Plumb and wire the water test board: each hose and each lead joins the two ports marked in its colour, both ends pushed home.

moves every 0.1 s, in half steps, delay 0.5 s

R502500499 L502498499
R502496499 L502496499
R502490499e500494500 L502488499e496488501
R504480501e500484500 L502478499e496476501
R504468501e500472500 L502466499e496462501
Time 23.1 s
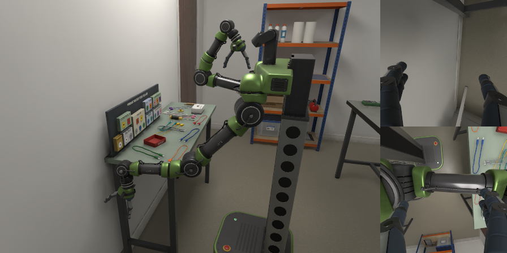C521 R573551634501600500407501536126t500425646i512574647m488574647e524573658 L406719515452588501582545464126t500575645i512426647m488426647e504653516

R504458501e500462500 L502454501e496452501
R504446499e499452498 L502444501e498448501
R504438499e499442498 L502436501e498446501
R502436499e499442498 L502436499e498446501
R502442499e500448500 L502440499e496446501
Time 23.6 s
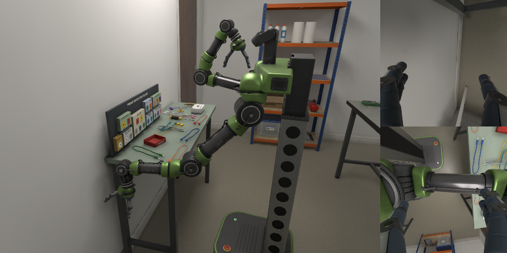C521 R573550634501600500407501536126t500425646i512574647m488574647e524571657 L406718515452588501582545464126t500575645i512426647m488426647e504652516

R502448499e500452500 L502446499e496446501
R502452501e500456500 L502450499e496446501
R504450501e500454500 L502448499e496446501
R504450501e500454500 L502450499e496446501
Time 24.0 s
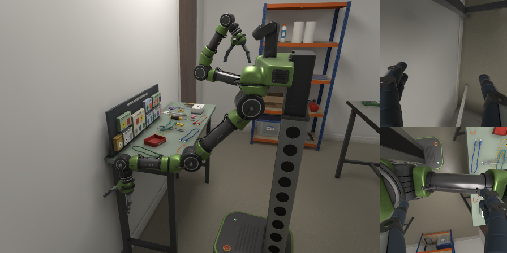C521 R573541634501600500407501536126t500425646i512574647m488574647e524563657 L406709515452588501582545464126t500575645i512426647m488426647e504644516

R504450499e499456498 L502450499e496446501
R502450499e499454498 L504448499e496446501
R502450499e498454499 L502448499e496444501
R502448499e500452500 L502446501e496444501
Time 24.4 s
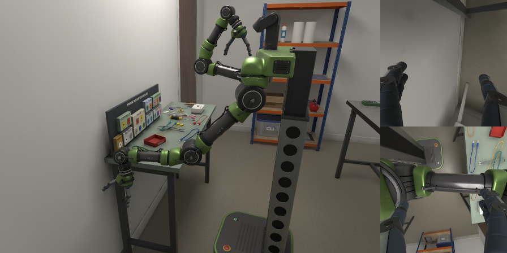C521 R573531634501600500407501536126t500425646i512574647m488574647e524551658 L406698515452588501582545464126t500575645i512426647m488426647e504633516

R504450501e500454500 L502448501e496444501
R504448501e500452500 L502446501e496446501
R504450501e500454500 L504448499e496446501
R504448499e499454498 L502448499e496446501
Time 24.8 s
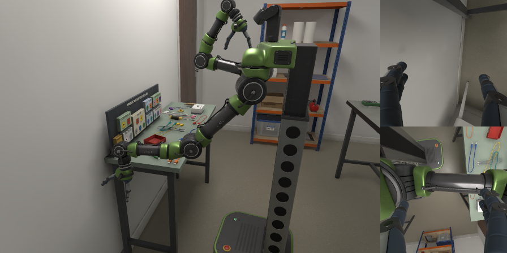C521 R573522634501600500407501536126t500425646i512574647m488574647e524542657 L406690515452588501582545464126t500575645i512426647m488426647e504624516

R504450499e499454498 L502448499e496446501
R502450499e499454498 L502448499e496446501
R502448499e499454498 L502446499e496446501
R502450499e498456501 L502450499e496446501
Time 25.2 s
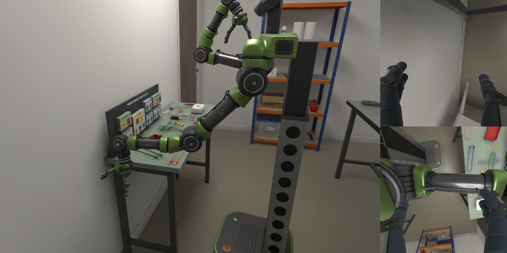C521 R573514634501600500407501536126t500425646i512574647m488574647e525536658 L406682515452588501582545464126t500575645i512426647m488426647e504618516

R504450501e500456500 L502448499e496446501
R504452501e500456500 L504450499e496446501
R504452501e498456501 L504450501e496444501
R504456499e498460499 L504454501e496442501
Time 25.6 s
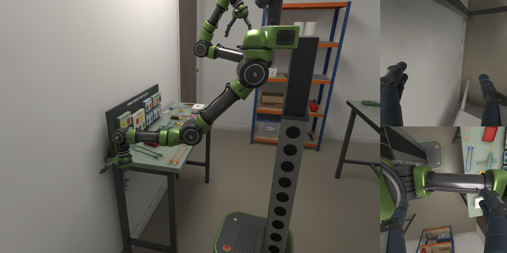C521 R573505634501600500407501536126t500425646i512574647m488574647e524527657 L406673515452588501582545464126t500575645i512426647m488426647e504609516

R504464499e498468499 L502462501e494446502
R504476499 L502474499e494462502
hold
R502494501 L502492499
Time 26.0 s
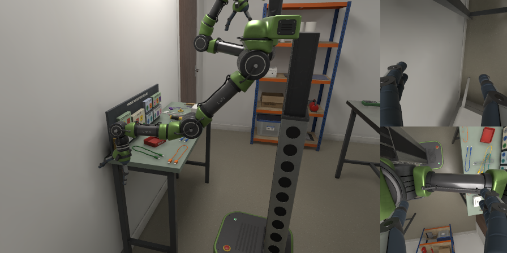C521 R573497634501600500407501536126t500425646i512574647m488574647e524518658 L405665515452588501582545464126t500575645i512426647m488426647e504600516

hold
hold
hold
R504498499
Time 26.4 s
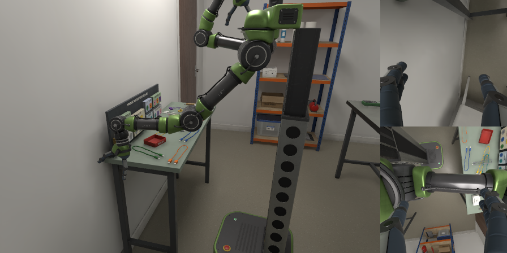C521 R573491634501600500407501536126t500425646i512574647m488574647e524512658 L406658515452588501582545464126t500575645i512426647m488426647e504592516

hold
hold
hold
hold
hold
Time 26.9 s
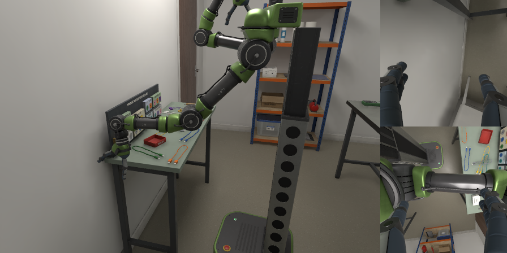C521 R573490634501600500407501536126t500425646i512574647m488574647e524511658 L406658515452588501582545464126t500575645i512426647m488426647e504592516

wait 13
R504498499
R505498496497498497500
R508496493491498490500
R511494488485496484500
R512492484481496479500
R513488480475494474500
R514484477471494467500
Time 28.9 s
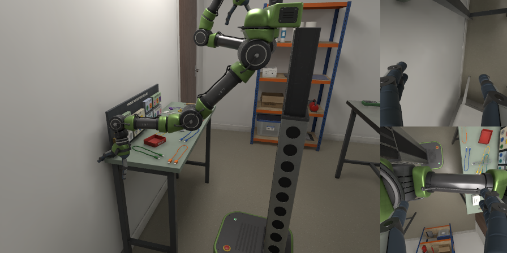C521 R573490634501600500407501536126t500425646i512574647m488574647e524511657 L406658515452588501582545464126t500575645i512426647m488426647e504592516

R515480475466492462500
R513478473464494457500
R511478476463494455500
R508480479465494454500
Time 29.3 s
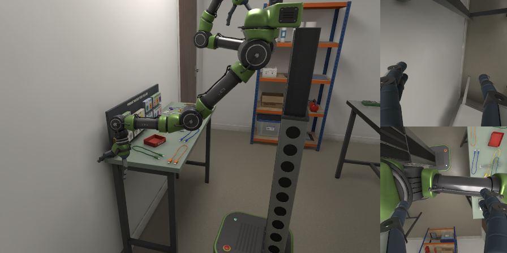C521 R575489632511599491407513533126t500425646i512574647m488574647e524514658 L406658515452588501582545464126t500575645i512426647m488426647e504592516

R509484481469494453500
R507486483472494450500
R506488486474494447500
R502486487475494445500
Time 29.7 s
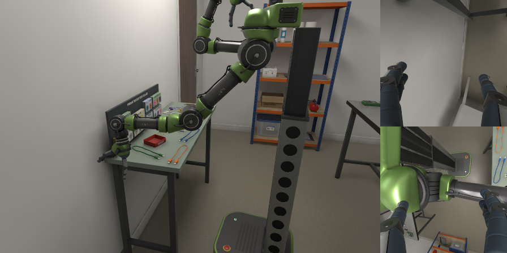C521 R577485627533590473412540525126t500425646i512574647m488574647e523523657 L406658515452588501582545464126t500575645i512426647m488426647e504592516

R497484489475494443500
R491482490473492439500
R483480493472492435500
R475478495474492433500
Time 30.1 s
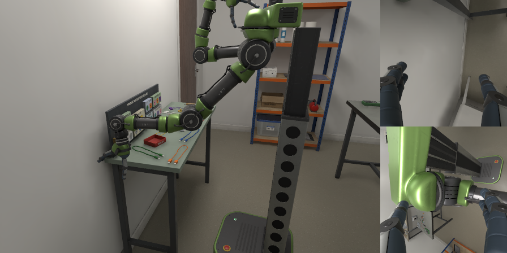C521 R578482624558571460427567512126t500425646i512574647m488574647e523537653 L406658515452588501582545464126t500575645i512426647m488426647e504592516

R468478497472492429500
R458480498474492426500
R446484500475492424500
R435490501475492422500
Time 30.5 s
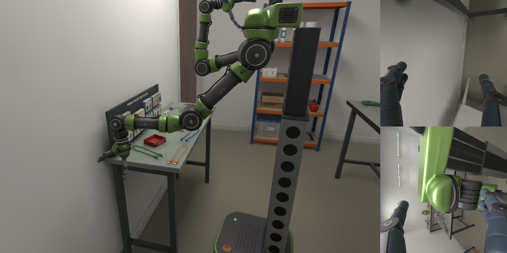C521 R578478621580540454454589497126t500425646i512574647m488574647e525555647 L406658515452588501582545464126t500575645i512426647m488426647e504592516

R425496500476494420500
R415506501478492419500
R408518498479492416500
R401532496481492416500
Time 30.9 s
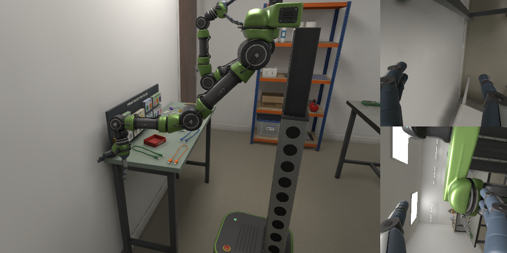C521 R571474621590495456496598481126t500425646i512574647m488574647e534576639 L406658515452588501582545464126t500575645i512426647m488426647e504592516

R396546494482494413500
R391562493484496413500
R385582493486504410500
R377606495491516409500
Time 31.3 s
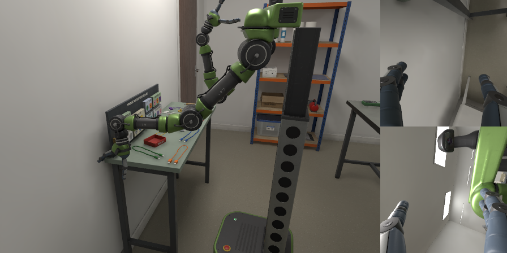C521 R555473621574443465548582468126t500425646i512574647m488574647e554598627 L406658515452588501582545464126t500575645i512426647m488426647e504592516

R371632503498530404500
R372660513504540403500
R383688521509544399500
R392718522516546393500
